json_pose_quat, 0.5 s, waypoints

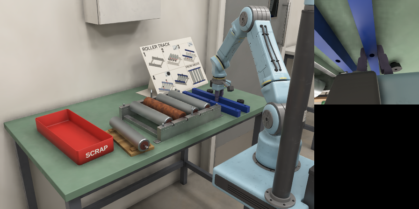R 520 -215 21, 0 -1 -100, 0 -100 1, 22. Base. Camera -399 951 589, 71 -59 -38, -64 -77 -1
{"arm": {"position": [0.520, -0.215, 0.021], "rotation": [0.007, 1.000, 0.002, 0.002], "gripper": 0.022}, "base": [0.000, 0.000, 0.000]}

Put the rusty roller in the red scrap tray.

{"arm": {"rotation": [0.006, 1.000, 0.001, -0.002], "gripper": 0.058}, "base": [0.000, -0.001, 0.000]}
